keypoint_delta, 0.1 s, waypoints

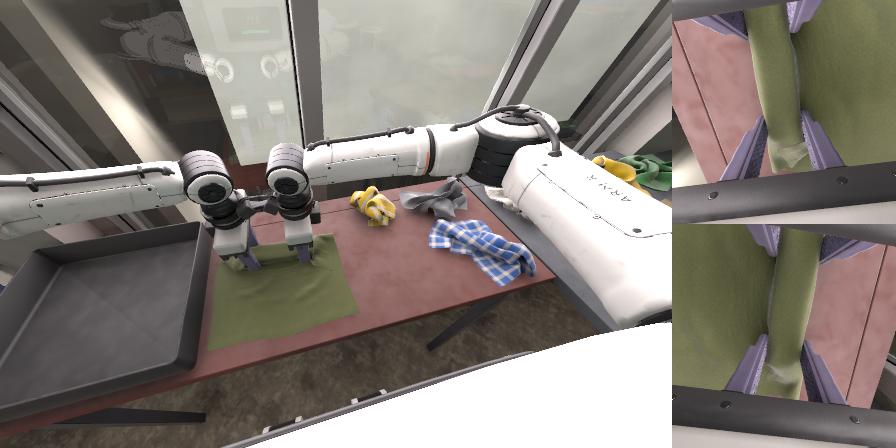R -81 458 322, -3 99 14, -19 -14 97, 44. L -197 457 299, -3 99 13, 19 13 -97, 45. Base. Head -14 49. Camera 1279, 0 75 66, 100 0 0

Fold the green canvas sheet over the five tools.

R505499483489499546491481530 L505498481489501545491483531 B500500500 E496498
